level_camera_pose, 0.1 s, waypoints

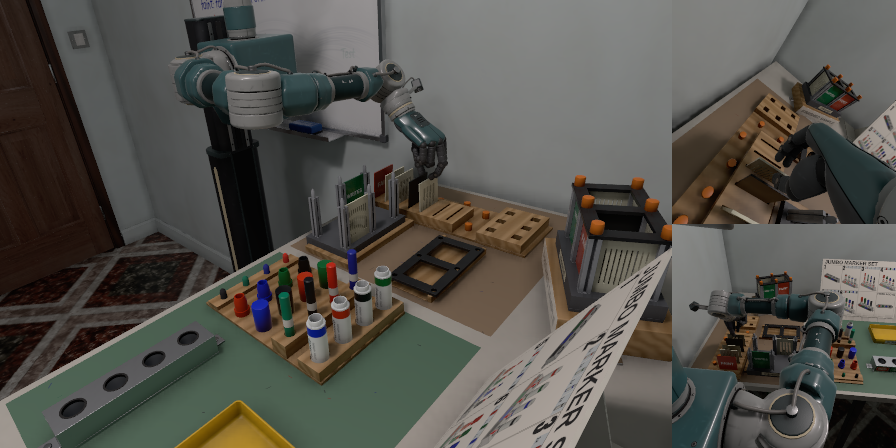R 179 378 950, 1 100 0, 73 -1 -68, 14, tips 15 32 125, 23 62 126, 6 61 125, -10 40 66, -21 39 60. Base. Camera 490, -4 46 89, 100 8 0
R545595487501600500573499432014t500500500i500500500m500500500r500500500l500500500 B500500500

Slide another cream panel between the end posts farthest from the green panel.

R545599487501600499573499431014r500499499
